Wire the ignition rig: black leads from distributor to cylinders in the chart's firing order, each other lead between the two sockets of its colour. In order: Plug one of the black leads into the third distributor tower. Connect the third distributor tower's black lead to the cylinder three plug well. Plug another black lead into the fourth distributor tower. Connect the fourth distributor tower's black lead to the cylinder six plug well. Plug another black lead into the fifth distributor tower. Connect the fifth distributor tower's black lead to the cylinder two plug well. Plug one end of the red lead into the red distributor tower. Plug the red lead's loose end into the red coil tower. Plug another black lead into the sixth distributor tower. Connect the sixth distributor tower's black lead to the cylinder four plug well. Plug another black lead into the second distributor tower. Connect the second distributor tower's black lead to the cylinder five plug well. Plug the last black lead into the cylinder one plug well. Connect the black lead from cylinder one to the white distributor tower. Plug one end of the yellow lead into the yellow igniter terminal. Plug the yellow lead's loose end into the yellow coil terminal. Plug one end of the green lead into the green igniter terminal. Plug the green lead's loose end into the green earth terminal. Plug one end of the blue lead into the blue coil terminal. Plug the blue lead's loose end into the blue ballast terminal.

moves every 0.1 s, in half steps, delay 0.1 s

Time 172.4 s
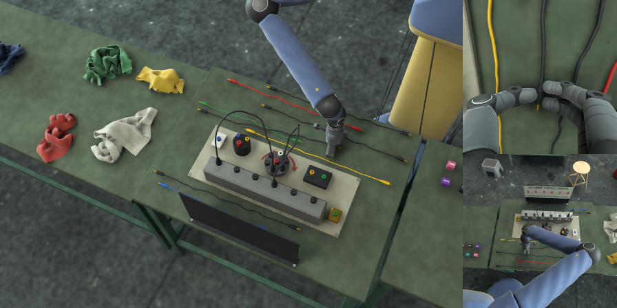C562 R572935486508600502539495592008t500484657i515514660m485515659e505804561

R501436502491504499500
R497416503486510497500
R482418510482522494500t500505498m500495498e479444589
R467434514477538492500t500506497i500494497m500494497e484448620
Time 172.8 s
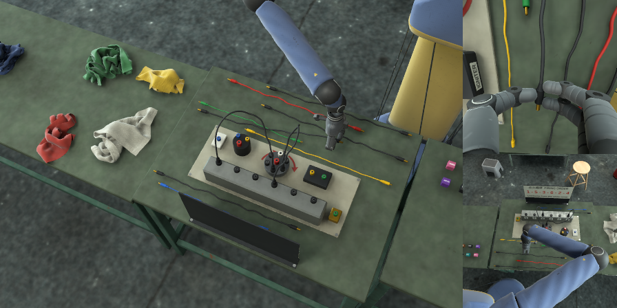C562 R570919486509599491547503588008t500484657i515514660m485514660e501795574

R455448517475550487500t500508497i500493497m500493497
R450460519473556483500
R447468518474558479500
R444474517474560474500t500508496m500492497
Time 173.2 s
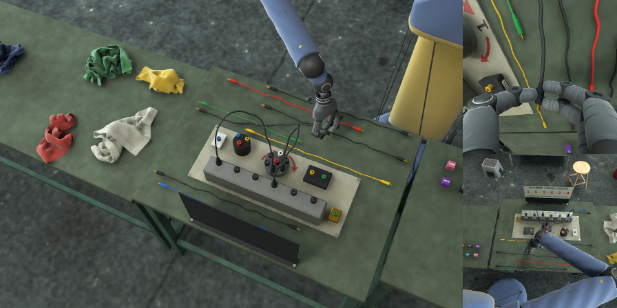C562 R559910489513594468579510561007t500485658i515514660m485514660e501788605

R442478518472560470500i500492496
R441480519473558466500
R439482519473556462500
R439486519474556459500
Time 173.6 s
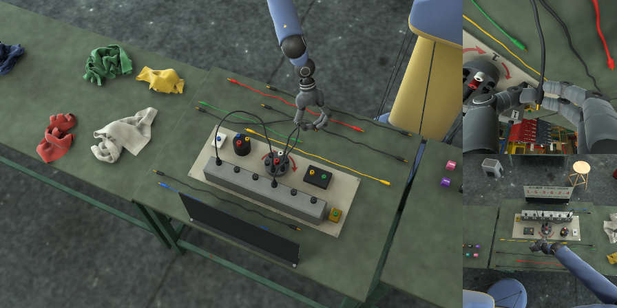C562 R546905492516582445598495520007t500485658i515514660m485514660e507782632

R442488518475554456500
R443488513475550452500
R444488511477548447500
R447490507480546443500
